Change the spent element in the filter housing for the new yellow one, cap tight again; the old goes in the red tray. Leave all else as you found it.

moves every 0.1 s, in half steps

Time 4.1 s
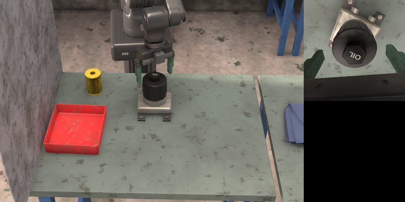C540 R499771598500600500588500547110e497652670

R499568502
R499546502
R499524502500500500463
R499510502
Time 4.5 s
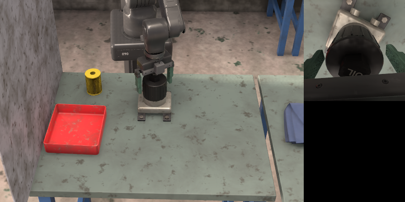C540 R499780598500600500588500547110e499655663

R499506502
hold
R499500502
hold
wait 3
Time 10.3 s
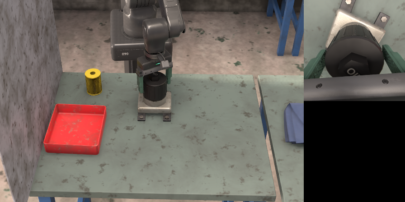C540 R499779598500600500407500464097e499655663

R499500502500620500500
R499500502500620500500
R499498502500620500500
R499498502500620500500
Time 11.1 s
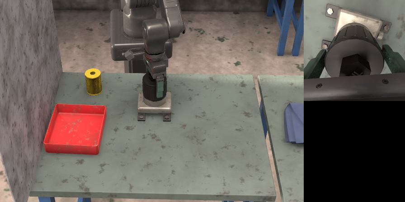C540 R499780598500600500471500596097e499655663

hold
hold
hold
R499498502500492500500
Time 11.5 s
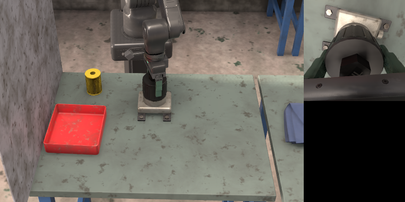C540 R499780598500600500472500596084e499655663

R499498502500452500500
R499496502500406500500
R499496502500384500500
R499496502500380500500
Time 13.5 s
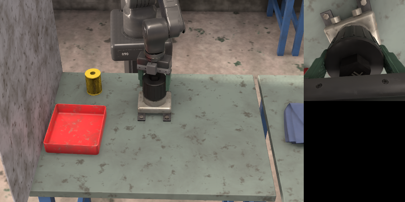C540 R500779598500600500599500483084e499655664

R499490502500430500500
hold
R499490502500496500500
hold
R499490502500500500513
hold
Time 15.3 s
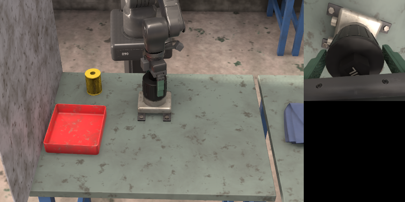C540 R500779598500600500524500403097e499655664

R499498502500620500500
R499498502500620500500
R499500502500620500500
R499500502500618500500
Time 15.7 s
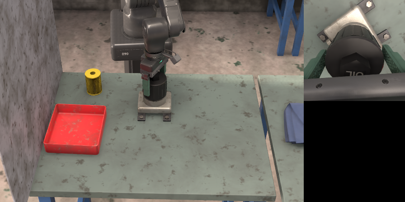C540 R499779598500600500439500420097e499655664

R499500502500618500500
R499498502500620500500
R499498502500620500500
R499500502501620498500
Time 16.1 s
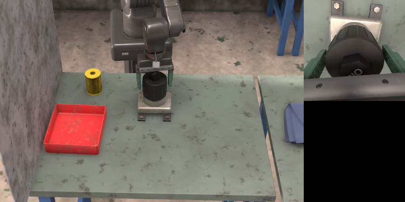C540 R500779598500600500400500497097e499655664

R499500502501620498500
R499500502500620500500
R499498502500620500500
R499498502500620500500
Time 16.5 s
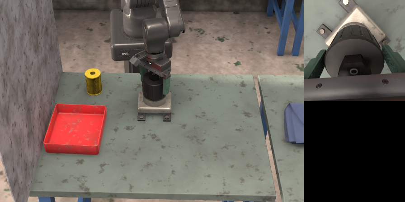C540 R500779598500600500435500576097e499655663

R499498502500612500476
R499500502500570500500
hold
hold
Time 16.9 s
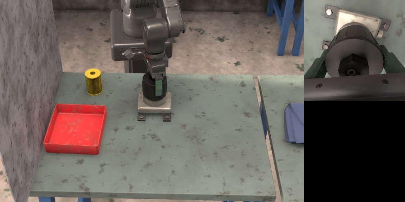C540 R500779598500600500472500596083e499655663

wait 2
R499498502500492500500
R499498502500450500500
R499498502498406499500
R499496502498386499500
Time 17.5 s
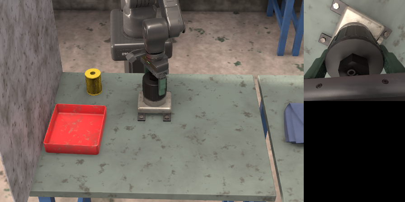C540 R500779598500600500440500580083e499655663

R499496502498382499500
R499496502498380499500
R499496502498380499500
R499496502498380499500
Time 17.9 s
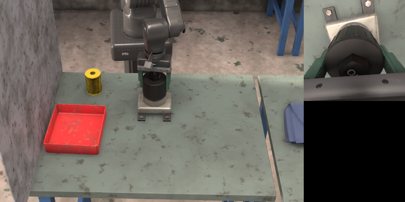C540 R499779598500600500400500504083e499655663

R499496502498380499500
R499494502498380499500
R499494502500380500500
R499494502500380500500
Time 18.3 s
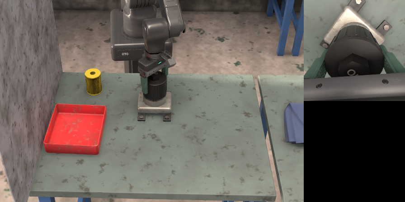C540 R499779598500600500434500425083e499655664

R499494502500380500500
R499494502500380500500
R499494502500380500500
R499492502500380500500
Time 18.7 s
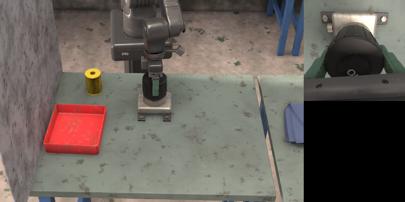C540 R499779598500600500518500402083e499655664

R499492502500382500500
R499492502500382500500
R499492502500380500500
R499492502500380500500
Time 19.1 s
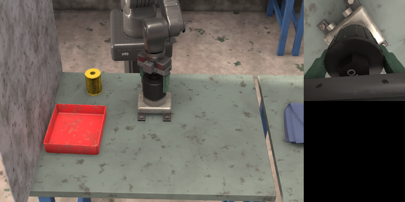C540 R499779598500600500588500452083e499655664

R499492502500388500500
R499492502500430500500
R499492502500474500500
hold
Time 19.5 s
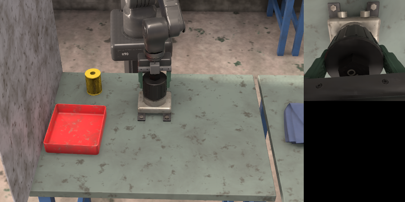C540 R500779598500600500600500503083e499655664

hold
R499492502500500500514
hold
hold
hold
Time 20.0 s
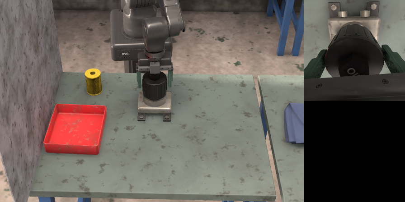C540 R500778598500600500600500504097e498655664

R499498504500508500500
R499502502500550500500
R499502502500594500500
R499500502500616500500
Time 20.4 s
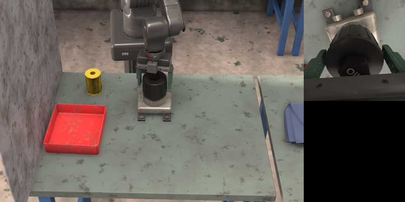C540 R500778598500600500595500468097e499655664

R499498502500620500500
R499500502500620500500
R499500502501620498500
R499500504501620498500
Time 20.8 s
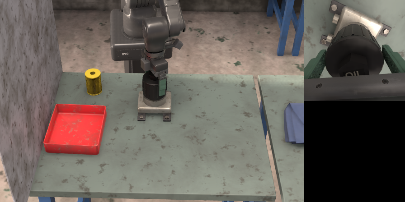C540 R500778598500600500535500406097e498655664

R499498502500620500500
R499498502500618500500
R499500502500618500500
R499500502500620500500
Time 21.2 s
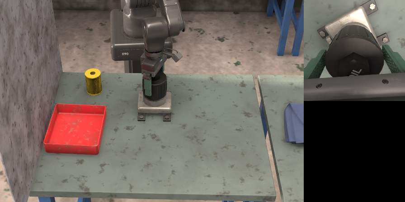C540 R499778598500600500449500414097e498655664

R499500502500620500500
R499498502500620500500
R499500504501620498500
R499500502501620498500
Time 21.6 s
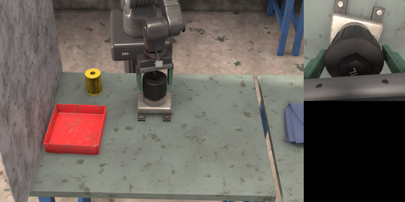C540 R500779598500600500401500486097e499655664

R499498502500620500500
R499498502500620500500
R499500502500620500500
R499500502500620500500
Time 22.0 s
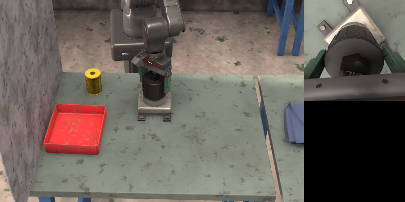C540 R499779598500600500427500569097e499655664

R499500502500610500476
R499498502500570500500
R499498502
hold
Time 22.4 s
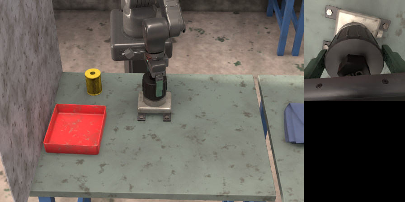C540 R499779598500600500472500596084e499655664

hold
hold
R499498502498492499500
R499498502498450499500
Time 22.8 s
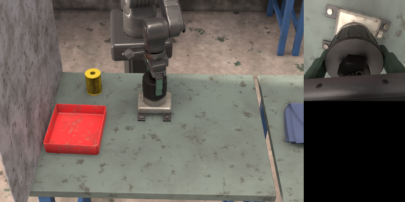C540 R499779598500600500466500594083e499655664

R499498502498406499500
R499496502500386500500
R499496502500382500500
R499496502500380500500
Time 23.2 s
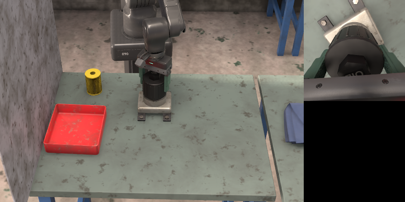C540 R499779598500600500407500537083e499655664

R499496502500380500500
R499496502500380500500
R499496502500380500500
R499494502500380500500
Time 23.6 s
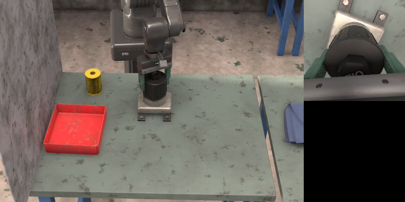C540 R500779598500600500413500451083e499655664

R499494502500380500500
R499494502500380500500
R499494502500380500500
R499494502500380500500
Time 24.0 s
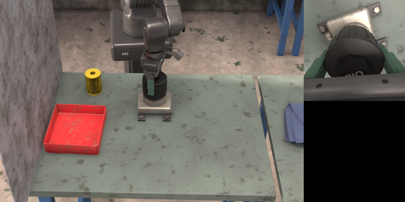C540 R500778598500600500484500401083e499655664

R499494502500380500500
R499492502500380500500
R499492502500380500500
R499492502500380500500
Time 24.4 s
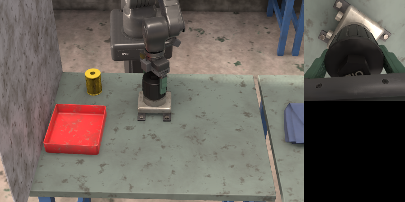C540 R500778598500600500567500426083e498655664

R499492502500382500500
R499492502500382500500
R499492502500388500500
R499492502500428500500
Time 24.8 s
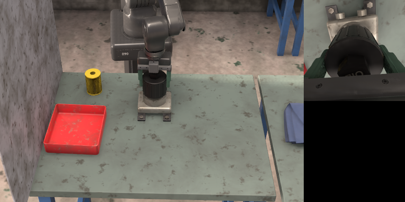C540 R500777598500600500600500499083e498654664

hold
hold
hold
R499482504
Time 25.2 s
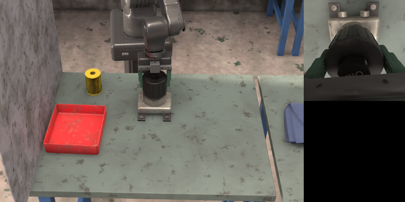C540 R500777598500600500600500503083e498655664

R499460504498504499500
R499430502498514499500
R506410500500528500500
R532420498502550501500
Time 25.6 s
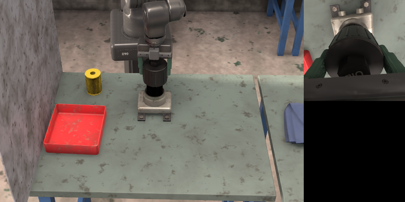C540 R501762598500600500599500488083e496650673

R560448494502570501500
R584482490500582500500
R597506487500586500500
R603516489500588500500
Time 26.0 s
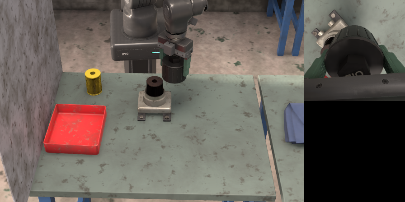C540 R519759595499600500574501433083e502651673

R601518488501588498500
R596526489499586498500
R590542489498580499500
R566568493500558500500
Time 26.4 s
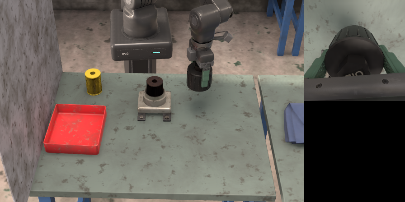C540 R540767592499600500523500403083e513657667

R536590495501536498500
R513598499
R501594502
R499578504
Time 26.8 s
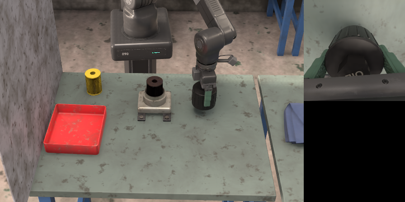C540 R543788592500600500513500401083e521665657

R498558501
R498536501500502500500
R498522501500502500527
R498508501
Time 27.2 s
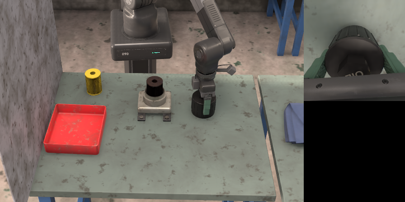C540 R543796591500600500512500401084e524670653

R498502501
hold
hold
hold
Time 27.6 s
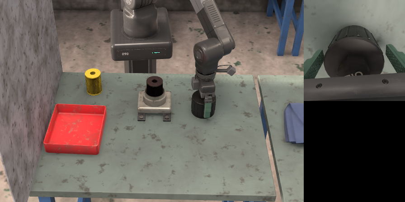C540 R543796591500600500512500401110e524670652

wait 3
R499482502500502500500
R499462502500506500500
R499434502498512499500
R495412503500518500500
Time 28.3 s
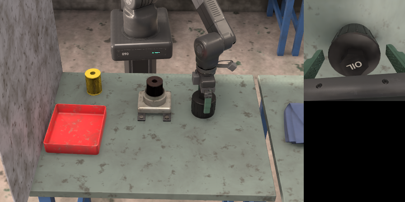C540 R543789591500600500507500400110e522666656

R478404504500532500500
R457414507500548500480
R431436510500564500500
R411458513500576500500
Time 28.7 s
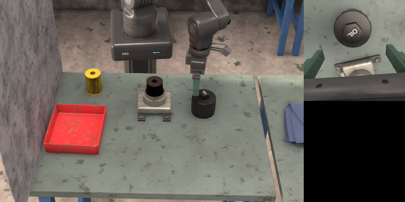C540 R535771593500600500473500404104e513658665

R405468515500580500500
R405468515500580500500
R405468515500580500500
R407472514500578500500
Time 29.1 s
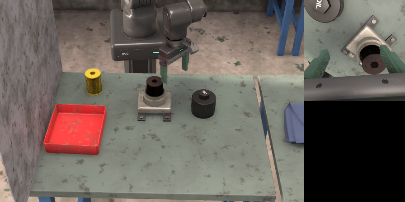C540 R514764596500600499423500436090e502652671

R418490513502570501500
R433512511502558501500
R459540505500534500500
R482562503499514502500
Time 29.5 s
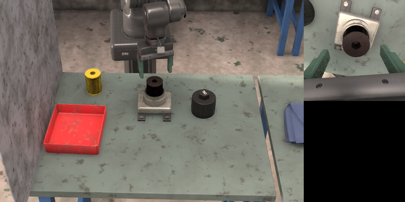C540 R500766598501600500404501473090e497651671

R497570503
R501564502
R499544502
R499524502500500500461
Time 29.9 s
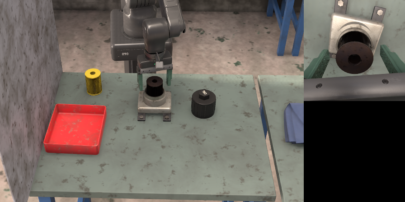C540 R500780598500600500403500474090e499655663

R499510502
R499506502
R499504502
hold
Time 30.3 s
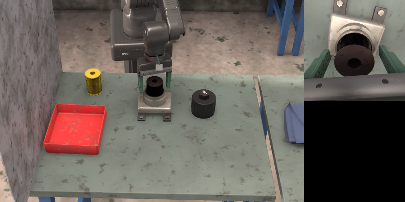C540 R499782598500600500403500474076e499656662

hold
hold
hold
R499498502498500499493
R499498502498500499504
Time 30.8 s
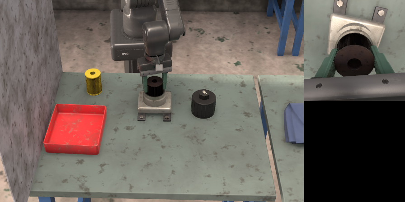C540 R500782598500600500403500474056e499656662

hold
hold
R499484502
R499464502
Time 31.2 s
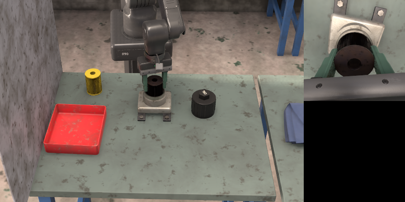C540 R500780598500600500403500474056e499656663

R499438502
R498416501
R490406497
R476414489500504500500
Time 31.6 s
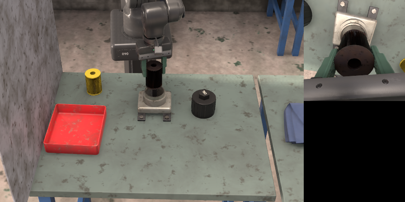C540 R498762597500600499403500475056e496651672

R449450474500512500500
R423488462502516501500
R411512455502518501500
R411516455500520500500
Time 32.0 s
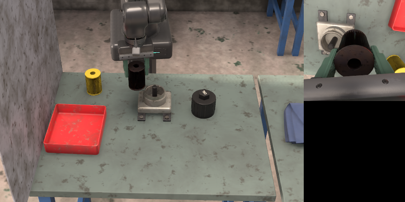C540 R482760589500600501401501487056e491652668

R412518457498520499500
R412518457498518501500
R412520457499518502500
R412520457499518502500
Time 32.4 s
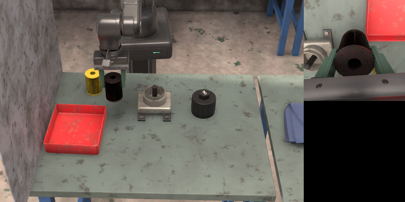C540 R463765579500600500400500501056e483657658

R412522457500520500500
R414520458500520500500
R418520459499518502500
R423518462498516501500
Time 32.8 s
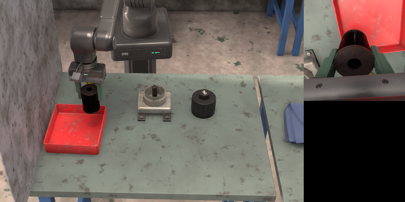C540 R444769570500600501401500515056e474666647

R436514468498514499500
R451510476500510500500
R469506485499506502500
R482504491499504502500
